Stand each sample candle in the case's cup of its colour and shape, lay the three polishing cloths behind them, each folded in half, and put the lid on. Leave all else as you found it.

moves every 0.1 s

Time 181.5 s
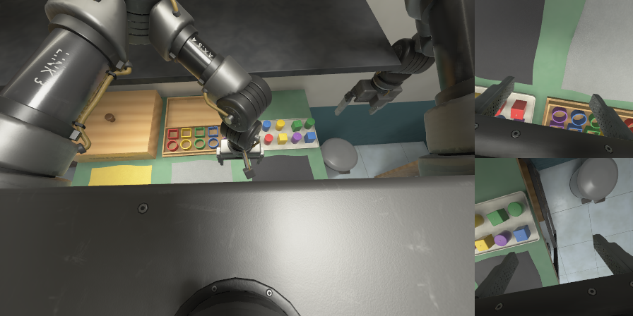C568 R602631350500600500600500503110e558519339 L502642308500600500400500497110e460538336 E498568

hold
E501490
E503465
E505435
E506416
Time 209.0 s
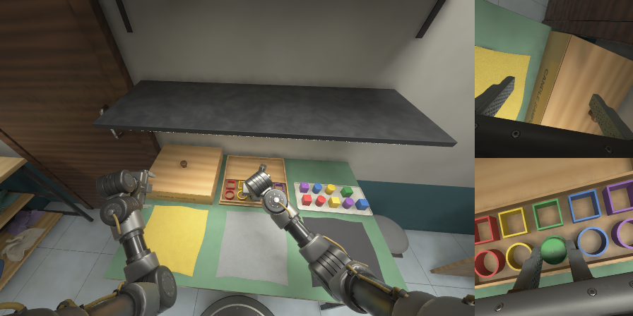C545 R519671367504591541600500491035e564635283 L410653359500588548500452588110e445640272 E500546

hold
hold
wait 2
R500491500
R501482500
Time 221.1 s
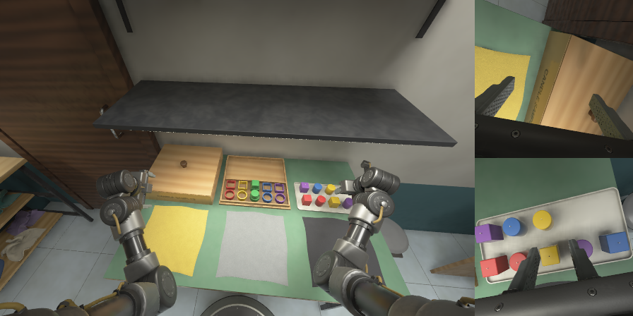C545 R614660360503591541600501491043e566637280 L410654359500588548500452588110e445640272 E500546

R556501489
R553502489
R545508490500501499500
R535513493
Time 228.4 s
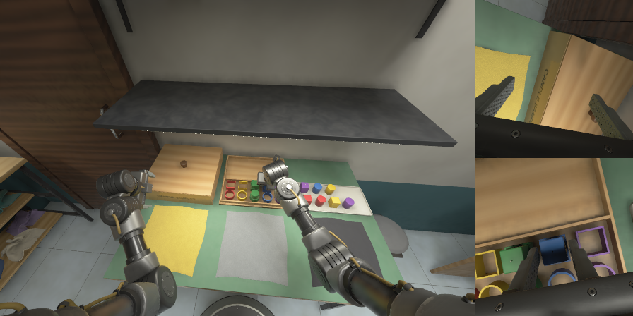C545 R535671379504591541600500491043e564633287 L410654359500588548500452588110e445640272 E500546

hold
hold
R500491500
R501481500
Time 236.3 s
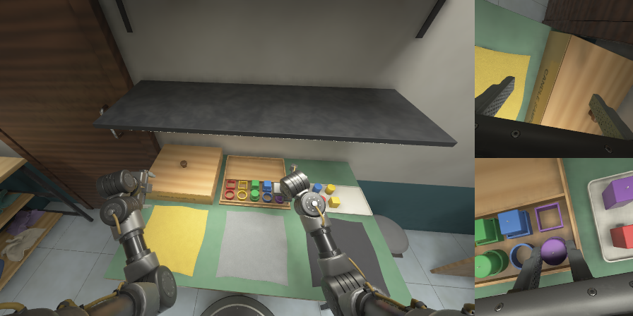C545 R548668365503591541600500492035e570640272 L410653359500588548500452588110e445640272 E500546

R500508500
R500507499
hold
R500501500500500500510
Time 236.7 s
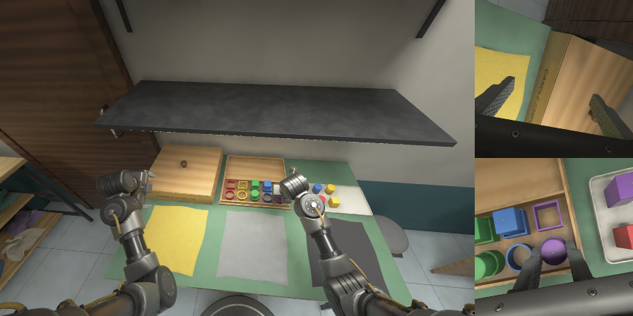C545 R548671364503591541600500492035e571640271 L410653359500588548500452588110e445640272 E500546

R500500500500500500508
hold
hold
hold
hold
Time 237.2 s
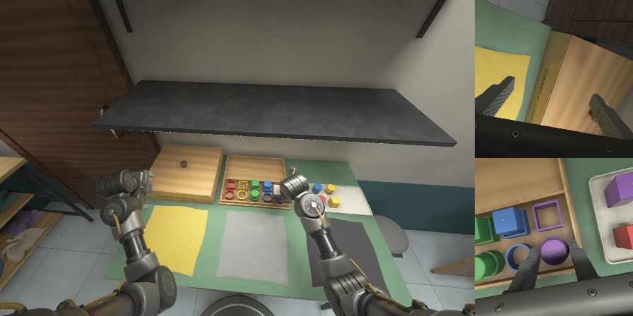C545 R549671365503591541600500492043e571640271 L410653359500588548500452588110e445640272 E500546

R500492500
R501483500
R505475500
R514473498
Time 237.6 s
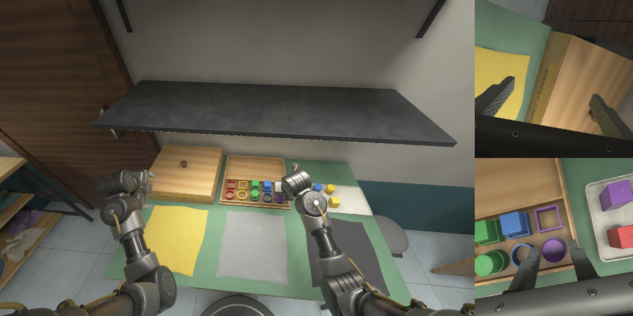C545 R549666364503591541600500492043e569640272 L410653359500588548500452588110e445640272 E500546

R528479497
R542487496
R552495495499499500500
R555498494
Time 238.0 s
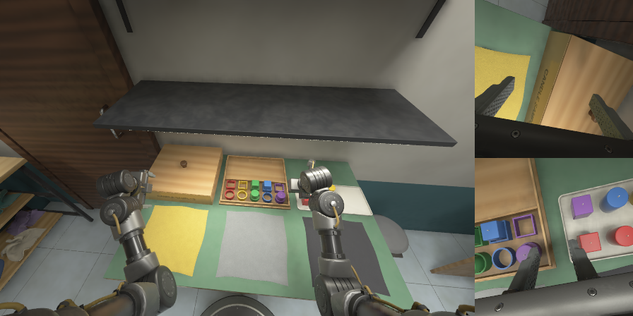C545 R565660363502591541600501493043e564641270 L410653359500588548500452588110e445640272 E500546

R556499494
R556500495
R557499495500499499500
R556500495
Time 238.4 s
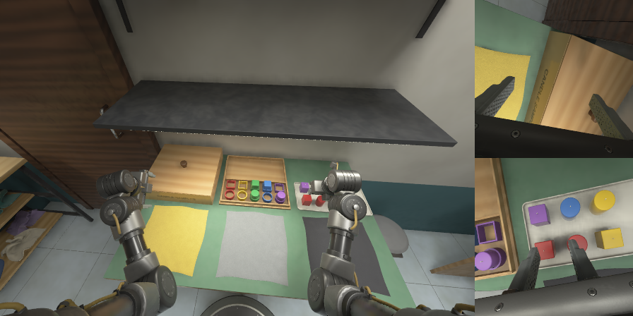C545 R586660361502591540600501494043e560640271 L410653359500588548500452588110e445640272 E500546

R555501495
R550503496
R542508496
R533513497
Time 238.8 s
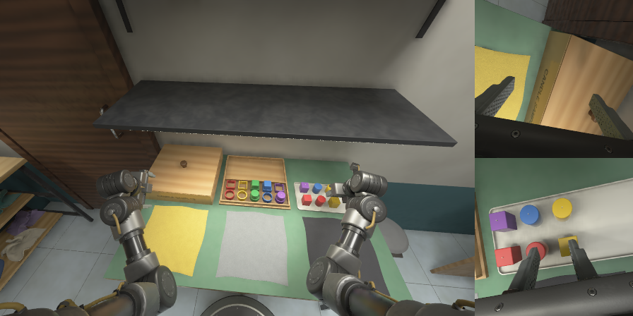C545 R603662359502591540600501494043e561638277 L410653359500588548500452588110e445640272 E500546

R521517498
R511518499
R504516500
R501513500
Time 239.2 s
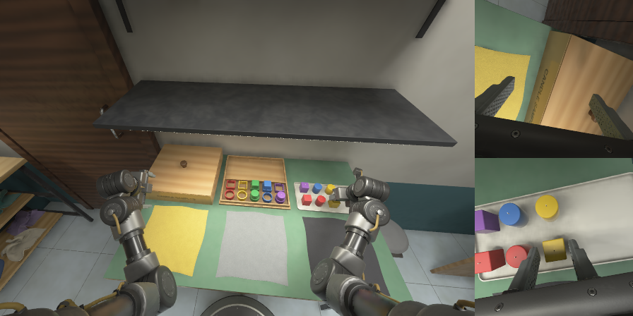C545 R607668359502591540600500494043e564639276 L410653359500588548500452588110e445640272 E500546

R500511500
R500510500
R500508500
R499506500
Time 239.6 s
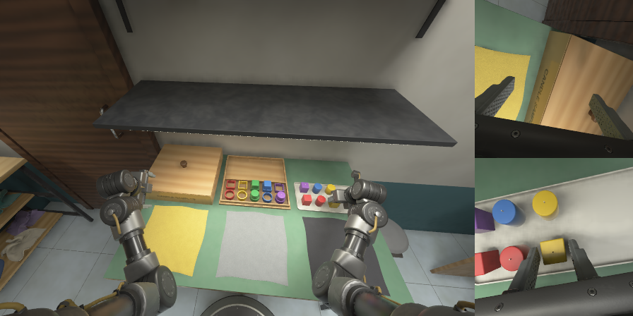C545 R607672359503591540600500494043e564639274 L410653359500588548500452588110e445640272 E500546

hold
hold
hold
R501500500500499500495
hold
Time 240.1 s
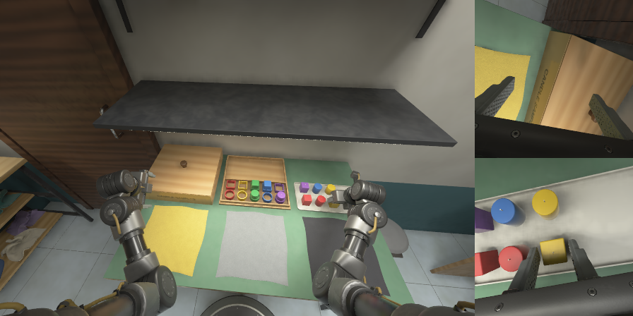C545 R607673359502591540600500494043e565639274 L410653359500588548500452588110e445640272 E500546

R500500500
hold
R499499500500500500495
hold
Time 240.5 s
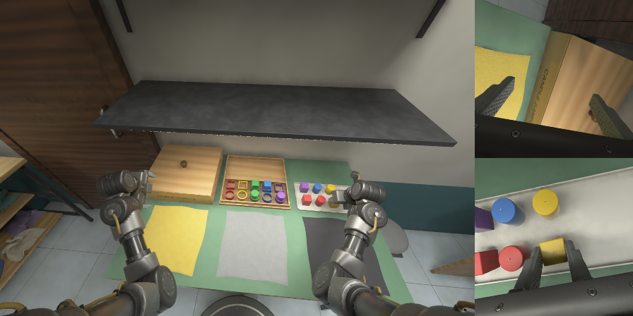C545 R607673359502591540600500495033e564639274 L410653359500588548500452588110e445640272 E500546

R500500500500500500495
hold
R501500500500500500495
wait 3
R500492499
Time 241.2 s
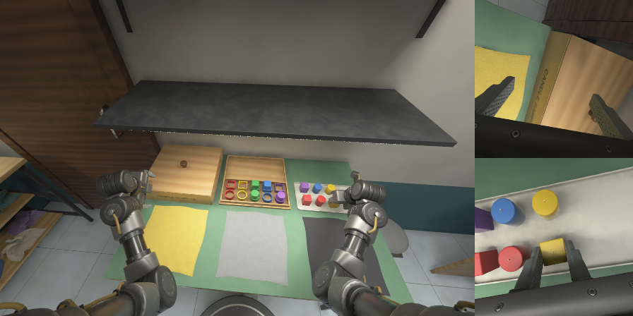C545 R607673359502591540600500495032e564639274 L410653359500588548500452588110e445640272 E500546

R500483499
R499472500
R497468501
R485468503
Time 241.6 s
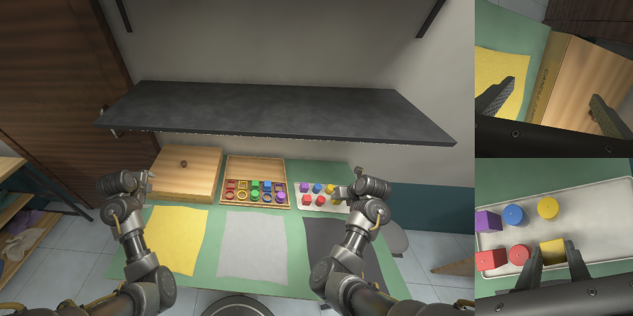C545 R607666358502591541600500495032e563638277 L410653359500588548500452588110e445640272 E500546

R472472507
R457482510
R450491512
R445498512500501500500
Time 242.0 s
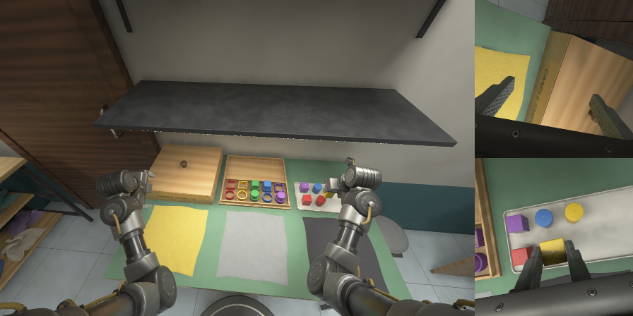C545 R594656362503592540600499494032e561638277 L410653359500588548500452588110e445640272 E500546

R444500513
R444501513
R445500513
R443500513501500501500
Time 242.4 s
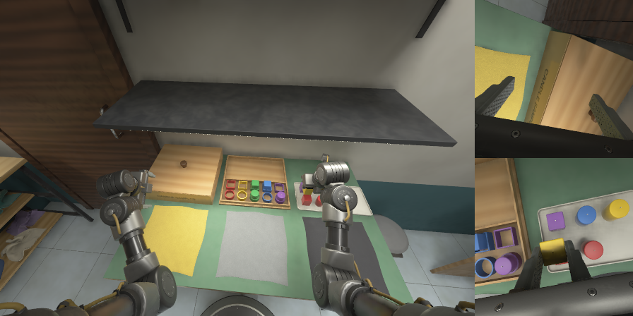C545 R573657366504592540600499493032e564639275 L410653359500588548500452588110e445640272 E500546

R443500513
R444500513
R444499514500500501500
R445499514
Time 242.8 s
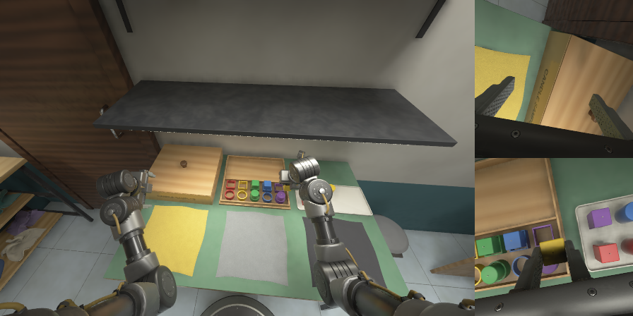C545 R552657371504591541600499493032e565637279 L410653359500588548500452588110e445640272 E500546

R444499514500501501500
R444499513
R443500513
R444499513
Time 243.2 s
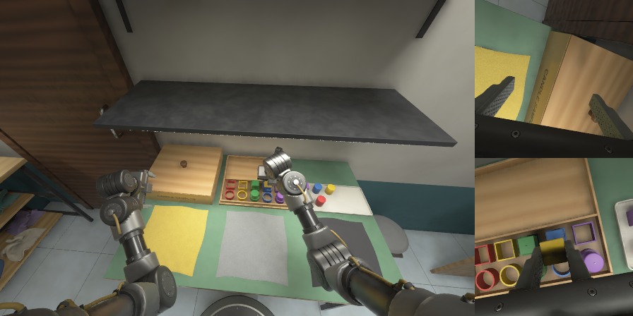C545 R531657376504591540600500492032e562632288 L410653359500588548500452588110e445640272 E500546

R445500513
R448501512
R454505510500500500500
R465511507
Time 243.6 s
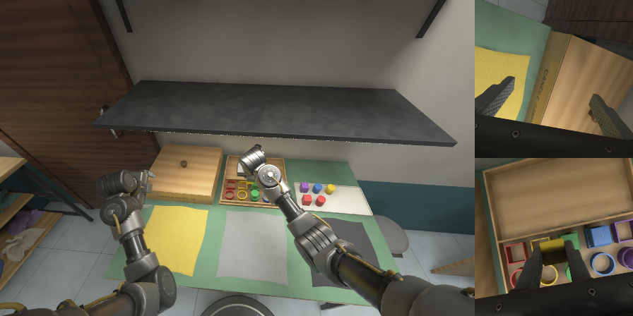C545 R512657381504591540600500491032e554626297 L410653359500588548500452588110e445640272 E500546

R478517505
R490519502
R497516501
R500510499
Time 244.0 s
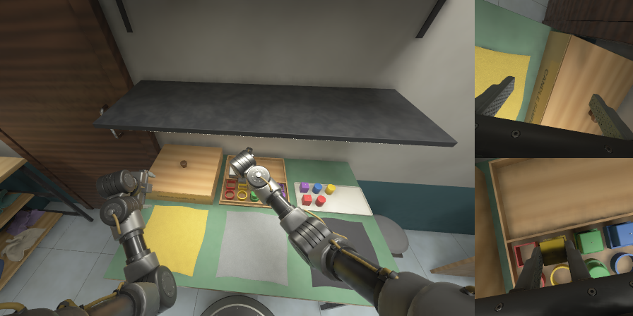C545 R506664382504591540600500491032e551624298 L410653359500588548500452588110e445640272 E500546

hold
hold
hold
R500501500
R500502500
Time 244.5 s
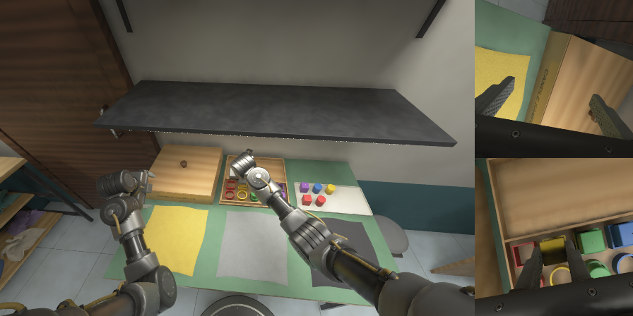C545 R506665382504591540600500491032e551624298 L410653359500588548500452588110e445640272 E500546

R499504500
R499505500
R500507500
R501508500
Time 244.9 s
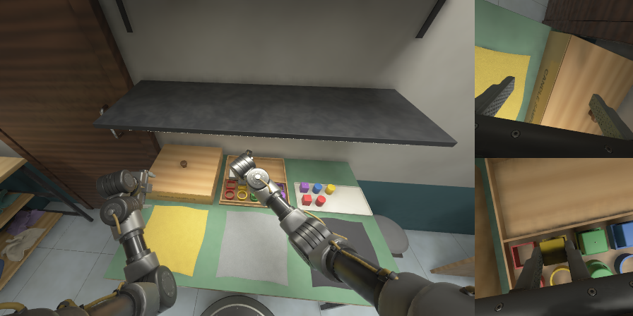C545 R506667382504591540600500492032e551624298 L410653359500588548500452588110e445640272 E500546

R501508500e504499501
R500508500
R500507500
R500507500
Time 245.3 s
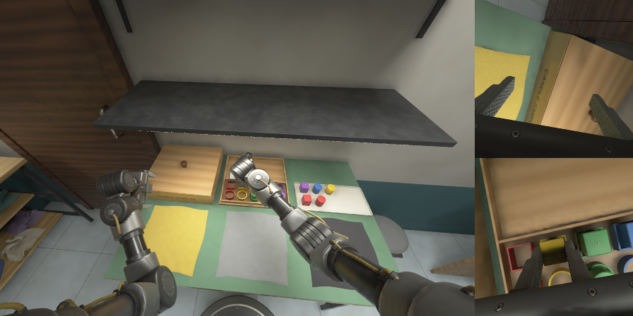C545 R506670382504591540600500491032e552624298 L410654359500588548500452588110e445640272 E500546

hold
R500501500500500500511
hold
hold
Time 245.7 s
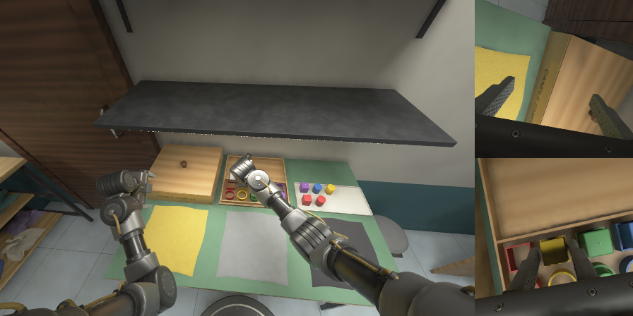C545 R506671382504591540600500491043e552624298 L410654359500588548500452588110e445640272 E500546

hold
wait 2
R500492500
R501483500
R506475499
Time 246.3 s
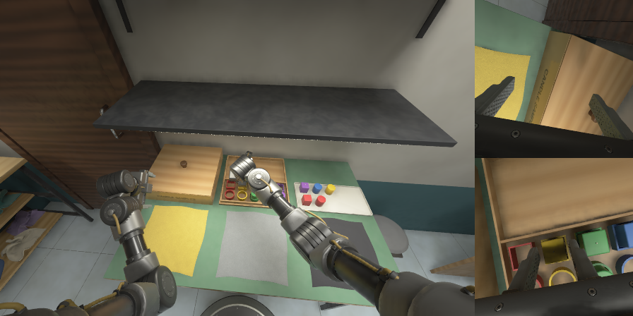C545 R506667382504591540600500492043e551624299 L410654359500588548500452588110e445640272 E500546

R515473499
R530479498
R544487498
R554496496
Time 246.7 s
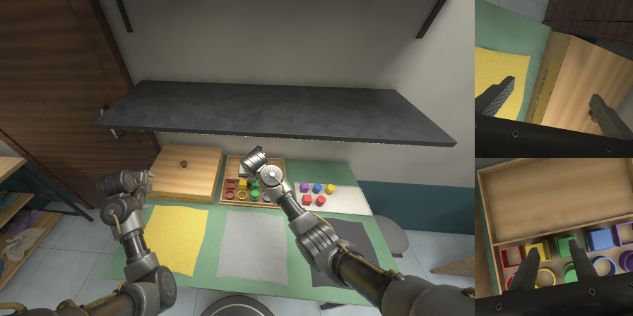C545 R518660381503591540600500492043e556627296 L410654359500588548500452588110e445640272 E500546

R556498496
R557500496
R557500497
R556500497
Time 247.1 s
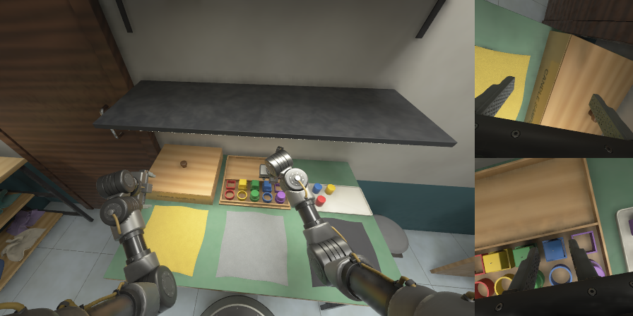C545 R539660380503591540600500492043e563632289 L410654359500588548500452588110e445640272 E500546

R557500497
R557500497
R557501496
R557500496
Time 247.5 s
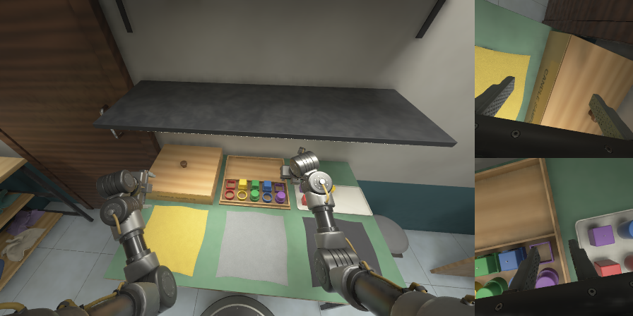C545 R560660379503591540600500492043e566634285 L410654359500588548500452588110e445640272 E500546

R557500496
R557499497
R556499497
R557500496
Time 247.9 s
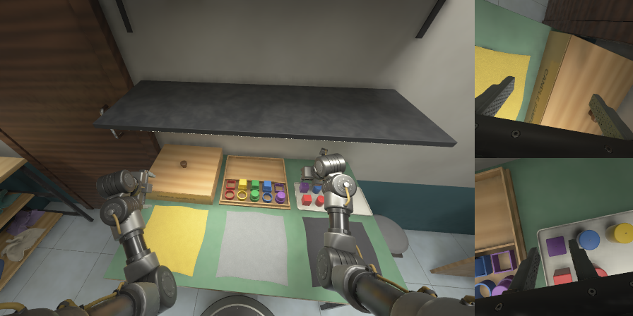C545 R581660377503591540600500492043e568635284 L410654359500588548500452588110e445640272 E500546

R556500496
R555501496
R551503497
R544508497
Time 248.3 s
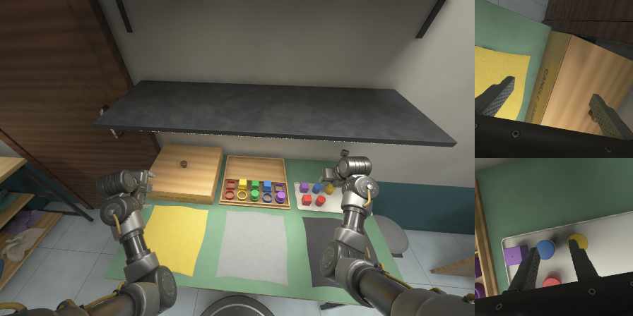C545 R601661376503591540600500492043e571633286 L410654359500588548500452588110e445640272 E500546

R534514498501500500500
R521518498
R510518499
R503516499
